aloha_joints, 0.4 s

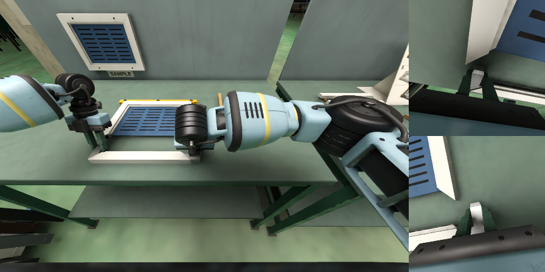R joints 119 10 -93 102 -117 89 93, 513 27 21, 42 0 -91, 0 -100 0, 23. L joints 121 51 -95 78 -79 104 27, 519 379 21, -36 1 -93, -1 -100 0, 23. Torso joints 357. Base. Head 0 47. Camera 211 0 407, 68 0 -73, 0 -100 0
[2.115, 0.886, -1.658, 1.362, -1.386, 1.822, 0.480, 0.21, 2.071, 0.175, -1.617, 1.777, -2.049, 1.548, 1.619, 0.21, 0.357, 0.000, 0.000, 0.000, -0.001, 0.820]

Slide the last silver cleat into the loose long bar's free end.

[2.111, 0.892, -1.651, 1.365, -1.371, 1.816, 0.509, 0.12, 2.055, 0.159, -1.602, 1.767, -2.062, 1.535, 1.663, 0.12, 0.357, 0.000, 0.000, 0.000, -0.002, 0.819]
